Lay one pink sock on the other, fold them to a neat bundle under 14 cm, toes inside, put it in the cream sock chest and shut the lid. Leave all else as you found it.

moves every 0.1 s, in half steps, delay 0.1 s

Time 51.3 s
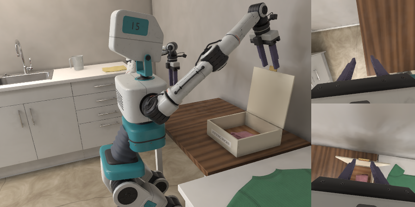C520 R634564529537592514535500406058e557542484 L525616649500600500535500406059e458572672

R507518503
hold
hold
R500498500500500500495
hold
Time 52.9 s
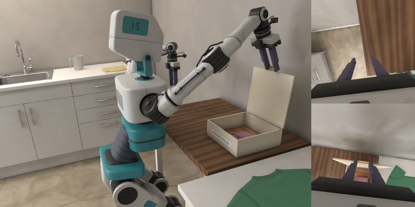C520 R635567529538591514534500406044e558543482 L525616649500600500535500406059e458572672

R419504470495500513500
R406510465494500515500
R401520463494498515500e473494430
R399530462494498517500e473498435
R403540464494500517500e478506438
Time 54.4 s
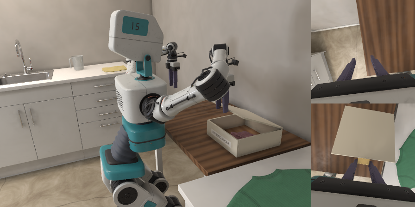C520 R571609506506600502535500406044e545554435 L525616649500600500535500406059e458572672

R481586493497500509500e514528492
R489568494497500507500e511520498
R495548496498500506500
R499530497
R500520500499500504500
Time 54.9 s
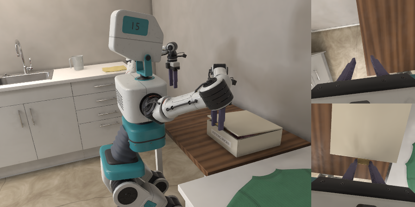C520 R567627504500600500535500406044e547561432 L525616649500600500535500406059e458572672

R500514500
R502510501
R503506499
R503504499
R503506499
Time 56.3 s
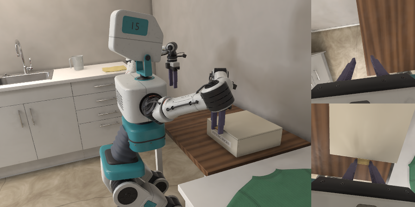C520 R567631504498600500535500406044e548563432 L525616649500600500535500406059e458572672

hold
R497496501
R500478500
R502458501
R504440501500500500504
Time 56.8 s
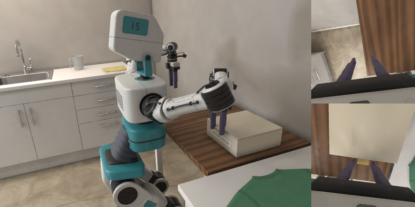C520 R567630504498600499535500406062e548563432 L525616649500600500535500406059e458572672

R507428503498500499507e491468514
R517424506e494464521
R524424509499500502515e501466526
R532428512e505468532
R536432513500500500503e506470534
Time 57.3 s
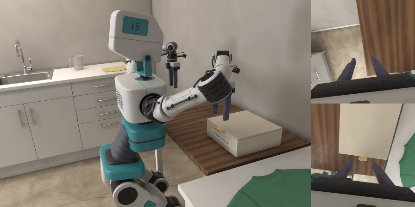C520 R571611505498600499535500406077e547555436 L525616649500600500535500406059e458572672

R530446511e504476529
R521464508
R511482504
hold
hold
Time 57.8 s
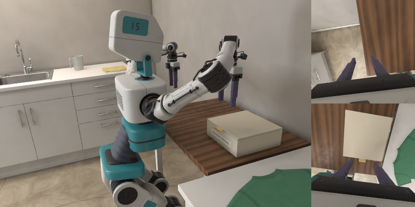C520 R577598508498600499535500406080e548550443 L525616649500600500535500406059e458572672

hold
hold
hold
hold
hold
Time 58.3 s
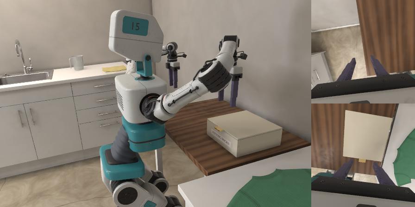C520 R577598508498600499535500406080e548549443 L525616649500600500535500406059e458572672

hold
hold
hold
hold
hold
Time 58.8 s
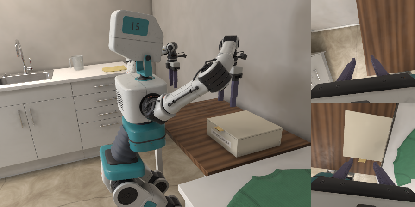C520 R577598508498600499535500406080e548550443 L525616649500600500535500406059e458572672

done
